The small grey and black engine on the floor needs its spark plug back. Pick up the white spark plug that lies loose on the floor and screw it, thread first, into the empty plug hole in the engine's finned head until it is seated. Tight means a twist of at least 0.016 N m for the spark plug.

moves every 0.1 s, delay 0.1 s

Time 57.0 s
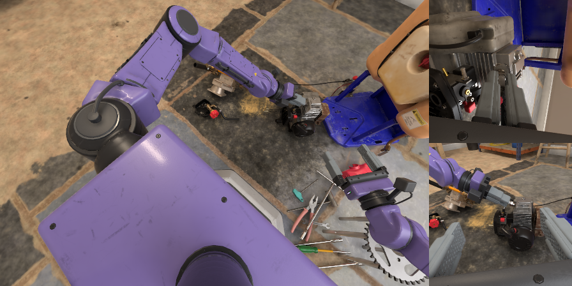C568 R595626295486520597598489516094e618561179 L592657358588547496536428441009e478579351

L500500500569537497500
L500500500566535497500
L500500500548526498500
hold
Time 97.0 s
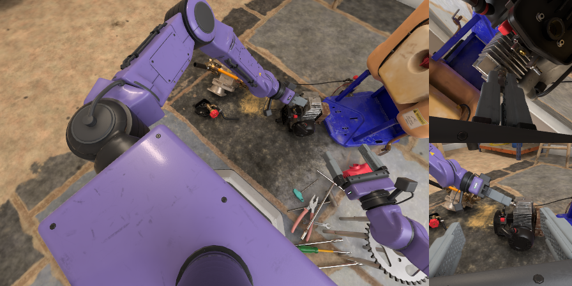C568 R599625292487520597598490516094e622560176 L597656356588547496487533593009e493569347

L500500500570538498500e495505502
L500500500570538498500
L500500500570537498500
L500500500570537497500
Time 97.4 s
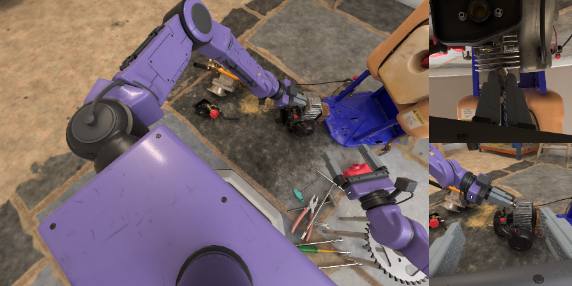C568 R595626295486520597598489516094e618561179 L593657358588547496527458587009e487572349

L500500500570537497500
L500500500570538498500e493506502
L500500500571538498500
L500500500570538497500
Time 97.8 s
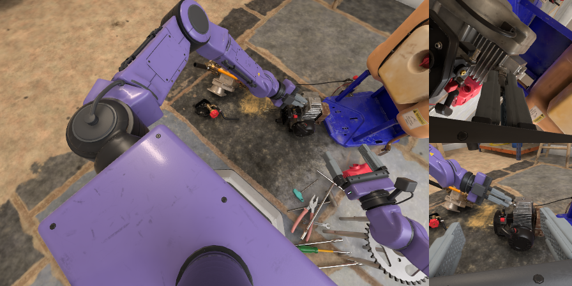C568 R595626295486520597598490516094e618561179 L593657357588547496547413516009e485573350

L500500500570538497500
L500500500570537497500
L500500500570537497500e487513502
L500500500570537497500
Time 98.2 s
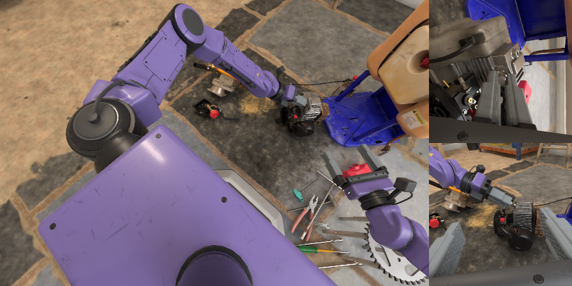C568 R595626295486520597598490516094e618561179 L593658358588547496533432434009e482577350

L500500500567536498500e484517501
L500500500549526498500
L500500500528515499500
hold
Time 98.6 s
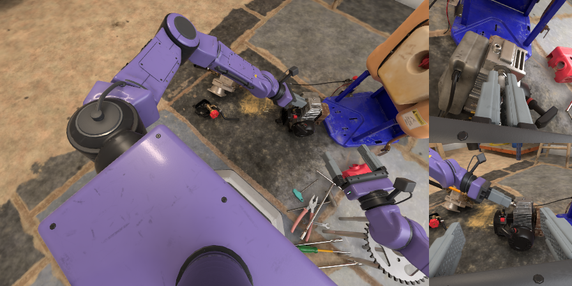C568 R595627295486520597598490516094e618561179 L593658357588547496501490401009e478582351

hold
hold
hold
L500500500519510499500e493509500
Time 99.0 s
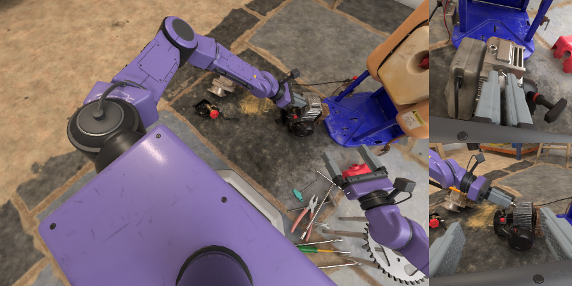C568 R595627294486520597598490516094e618561179 L593658358588547496498495400009e477583351

L500500500535519499500e488516499
L500500500534518499500
L500499500521511499500
hold
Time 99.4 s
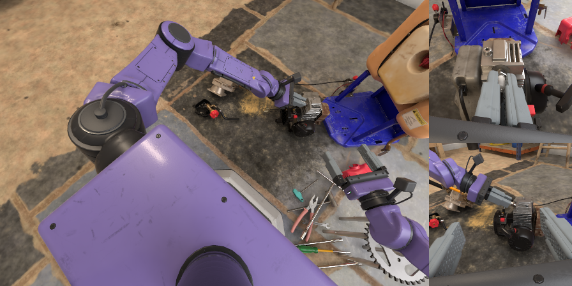C568 R595626294486520597598489516094e618561179 L593658358588547496483524405009e475586351

hold
hold
hold
L500499500500501500523
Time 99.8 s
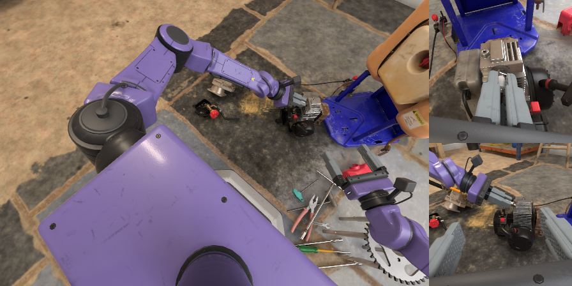C568 R595626294486520597598490516094e618561179 L593658358588547496481529406009e474587350

hold
hold
hold
L497498500
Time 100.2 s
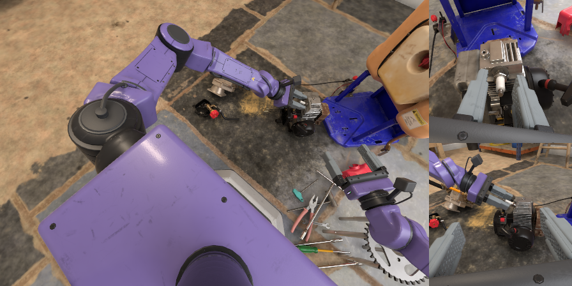C568 R595626295486520597598490516094e618561179 L593658358588547495480529406032e475586351

L491495500
L482489501500499500507
L473482501
L466474501501499500514
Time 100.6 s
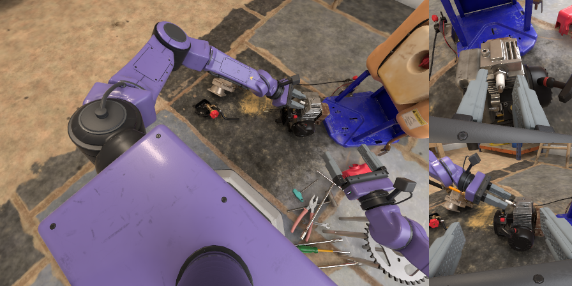C568 R595626295486520597598490516094e618561179 L588655358588547496480529406039e469585352

L463467502
L463466501501499501507
L468468501
L476476500
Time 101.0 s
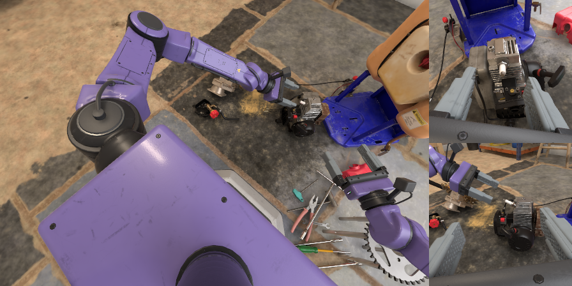C568 R595626295486520597598490516094e618561179 L578646359588548498481530406060e455577354

L486486500
hold
hold
hold
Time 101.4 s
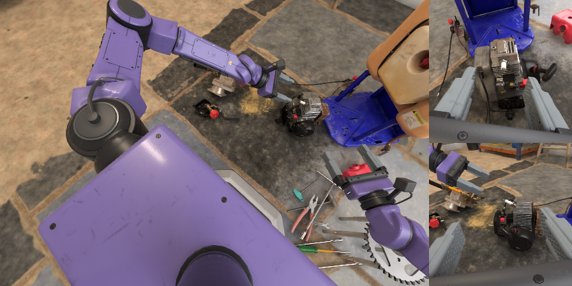C568 R595626295486520597598490516094e618561179 L573641359588548498481530406060e452573354

hold
hold
hold
hold
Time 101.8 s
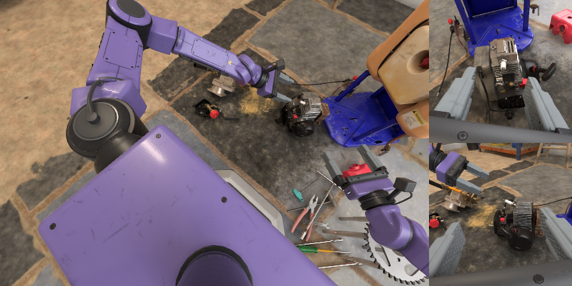C568 R595626295486520597598490516094e618561179 L573641359588548498481530406060e452573354

hold
hold
hold
hold
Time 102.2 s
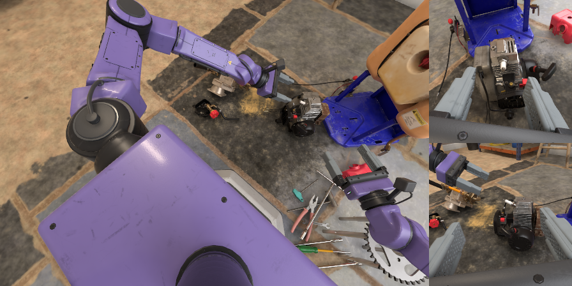C568 R595626295486520597598490516094e618561179 L573641359588548498481530406060e452573354

done
